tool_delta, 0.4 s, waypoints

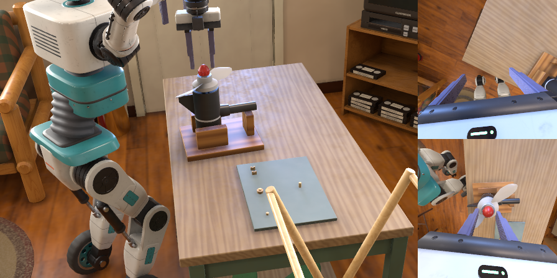R -69 640 1490, 0 100 0, 100 0 -1, 50. L -169 644 1881, 0 100 0, 67 0 -74, 128. Base. Camera 924, -4 52 85, 100 8 0

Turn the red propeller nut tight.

R489438466500500500500 L500500500 B500500500
